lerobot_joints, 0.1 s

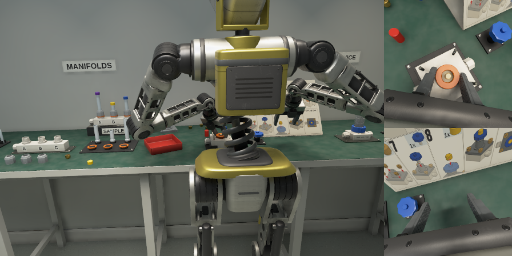R joints 0 56 -18 132 -150 79 46, 391 -280 105, 52 -1 -85, -2 -100 0, 76. L joints 25 29 -59 120 -158 75 27, 380 22 62, 42 -36 -83, -65 -76 0, 47. Torso joints 480. Base. Camera -751 155 451, 95 0 -30, -1 -100 -3
{"right_j1.pos": -0.4, "right_j2.pos": 55.6, "right_j3.pos": -18.0, "right_j4.pos": 132.5, "right_j5.pos": -149.5, "right_j6.pos": 78.6, "right_j7.pos": 45.6, "right_grip.pos": 70, "left_j1.pos": 24.6, "left_j2.pos": 28.9, "left_j3.pos": -58.5, "left_j4.pos": 120.4, "left_j5.pos": -157.6, "left_j6.pos": 75.4, "left_j7.pos": 26.9, "left_grip.pos": 42, "t1.pos": 480.3, "forward.pos": 0.0, "left.pos": 0.0, "turn_left.pos": 0.0}

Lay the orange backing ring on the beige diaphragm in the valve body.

{"right_j1.pos": -0.3, "right_j2.pos": 55.6, "right_j3.pos": -18.0, "right_j4.pos": 132.5, "right_j5.pos": -149.5, "right_j6.pos": 78.7, "right_j7.pos": 45.6, "right_grip.pos": 70, "left_j1.pos": 24.7, "left_j2.pos": 28.9, "left_j3.pos": -58.6, "left_j4.pos": 120.3, "left_j5.pos": -157.7, "left_j6.pos": 75.8, "left_j7.pos": 26.8, "left_grip.pos": 56, "t1.pos": 480.1, "forward.pos": -0.1, "left.pos": 0.0, "turn_left.pos": 0.0}
